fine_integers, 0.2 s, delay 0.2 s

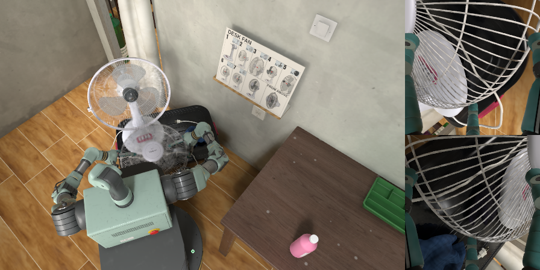R 519 -304 422, 16 60 -78, 82 36 44, 142, tips 0 -84 146, 71 41 146, -74 41 146. L 537 50 415, 8 -63 -77, -78 44 -45, 142, tips 0 84 146, 72 -41 147, -74 -41 145. Base. Camera -378 -159 1949, 52 -17 -84, -31 -95 0
51938,-30354,42183,-13967,-24477,-9470,14210,0,-8419,14587,7123,4112,14629,-7411,4120,14566,53729,5047,41500,12308,-24721,9430,14210,0,8445,14580,7155,-4116,14660,-7418,-4124,14504,0,0,0

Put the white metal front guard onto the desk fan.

51378,-29704,46133,-13896,-24326,-9700,13601,0,-7542,14899,7160,4096,14612,-6207,4206,14869,52966,4424,45610,12219,-24573,9653,13596,0,7594,14877,7163,-4117,14654,-6161,-4202,14924,0,-6,-2
